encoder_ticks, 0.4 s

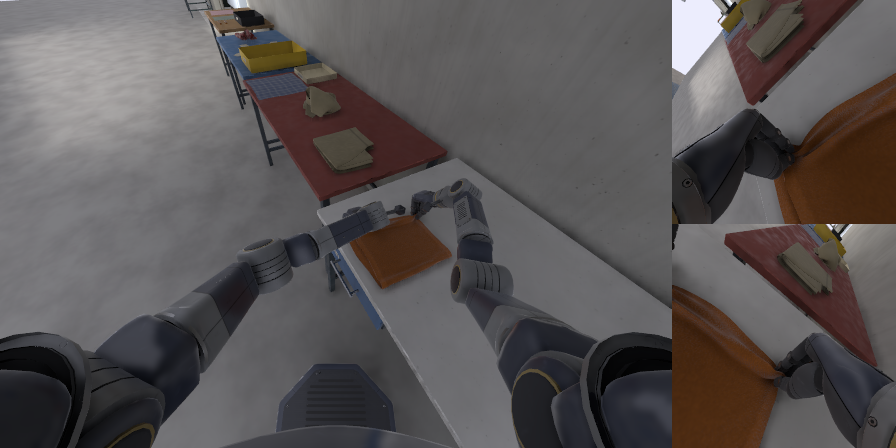R joints 20 53 -7 29 35 -56 -54, 678 -311 820, 0 0 -100, 90 44 0, 0, tips 14 37 125, 22 53 127, 2 51 126, -13 47 122, -27 49 109. L joints -20 58 -63 35 14 -68 81, 605 -83 820, -1 0 -100, -95 -31 1, 0, tips 16 -36 124, 21 -49 125, 3 -47 125, -13 -47 122, -27 -49 109. Torso joints 628. Base. Head 0 52. Camera 108 -1 1482, 62 0 -78, 0 -100 0
2275,2650,1973,2379,2443,1406,1438,0,14,37,125,22,53,127,2,51,126,-13,47,122,-27,49,109,1817,2708,1331,2445,2202,1278,2971,0,16,-36,124,21,-49,125,3,-47,125,-13,-47,122,-27,-49,109,628,0,0,2048,2048,2635

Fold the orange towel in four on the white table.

2285,2635,1967,2447,2429,1360,1467,0,21,81,99,18,25,112,5,39,119,-13,48,122,-27,49,109,1842,2716,1307,2501,2219,1234,2975,0,21,-75,103,18,-25,112,5,-36,119,-13,-47,122,-27,-49,109,628,0,0,2048,2047,2635
